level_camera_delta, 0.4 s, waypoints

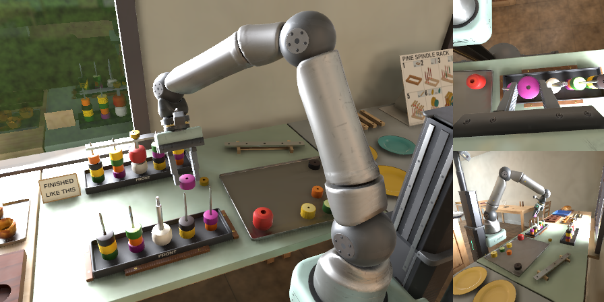R -94 524 701, 19 86 -47, -93 1 -37, 39. Base. Camera 718, 0 53 85, 100 -1 0

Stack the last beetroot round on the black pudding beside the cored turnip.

R492505494500500500497 B500500500
